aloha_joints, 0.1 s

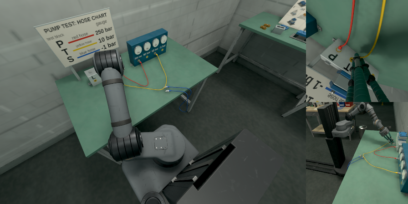R joints -55 78 48 94 107 13 -35, 725 -58 858, 67 -9 -73, -73 10 -68, 15. Torso joints 695. Base. Camera -4 126 1517, 44 -34 -83, -61 -79 0
[-0.958, 1.360, 0.844, 1.639, 1.872, 0.224, -0.618, 0.12, 0.695, 0.000, 0.000, 0.000]

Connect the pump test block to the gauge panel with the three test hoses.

[-0.968, 1.375, 0.854, 1.627, 1.880, 0.229, -0.627, 0.00, 0.696, 0.000, 0.000, 0.000]
